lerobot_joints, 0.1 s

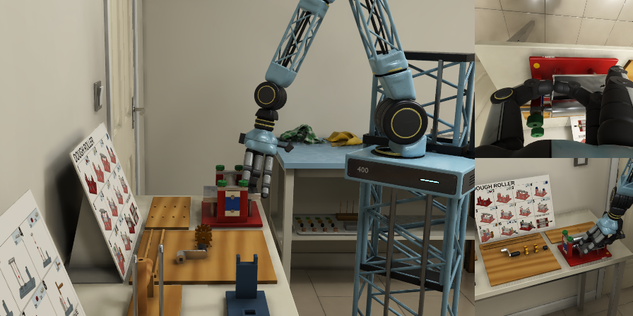R joints 52 15 2 141 27 14 -117, 377 -325 936, 22 -8 -97, 74 66 11, 0, tips 0 -12 157, 30 107 171, 0 8 159, -30 98 175. Torso joints 498. Base. Camera 1805 712 1404, -78 -59 -21, -61 79 2
{"j1.pos": 51.5, "j2.pos": 15.0, "j3.pos": 2.0, "j4.pos": 141.1, "j5.pos": 27.0, "j6.pos": 13.6, "j7.pos": -116.7, "grip.pos": 0, "thumb_x.pos": 0.0, "thumb_y.pos": -12.3, "thumb_z.pos": 157.3, "index_x.pos": 30.3, "index_y.pos": 106.6, "index_z.pos": 171.3, "middle_x.pos": 0.0, "middle_y.pos": 8.0, "middle_z.pos": 159.1, "ring_x.pos": -30.3, "ring_y.pos": 98.0, "ring_z.pos": 175.4, "t1.pos": 497.9, "forward.pos": 0.0, "left.pos": 0.0, "turn_left.pos": 0.0}

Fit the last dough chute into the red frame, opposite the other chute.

{"j1.pos": 52.6, "j2.pos": 15.7, "j3.pos": 3.0, "j4.pos": 141.3, "j5.pos": 27.9, "j6.pos": 12.7, "j7.pos": -117.7, "grip.pos": 0, "thumb_x.pos": 0.0, "thumb_y.pos": -0.8, "thumb_z.pos": 150.2, "index_x.pos": 30.3, "index_y.pos": 108.2, "index_z.pos": 170.5, "middle_x.pos": 0.0, "middle_y.pos": -10.5, "middle_z.pos": 147.0, "ring_x.pos": -30.3, "ring_y.pos": 98.1, "ring_z.pos": 175.4, "t1.pos": 497.9, "forward.pos": 0.0, "left.pos": -0.1, "turn_left.pos": 0.0}
